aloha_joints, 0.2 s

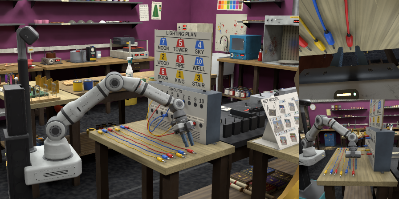R joints 17 46 72 -34 51 79, 713 -302 898, 11 -48 -87, 97 23 0, 30. Torso joints 416. Base. Camera -300 -2013 1587, 40 89 -22, 91 -41 0
[0.300, 0.807, 1.262, -0.586, 0.887, 1.374, 0.27, 0.416, 0.000, 0.000, 0.000]

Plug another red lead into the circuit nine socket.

[0.303, 0.831, 1.262, -0.596, 0.860, 1.379, 0.27, 0.416, 0.000, 0.000, 0.000]
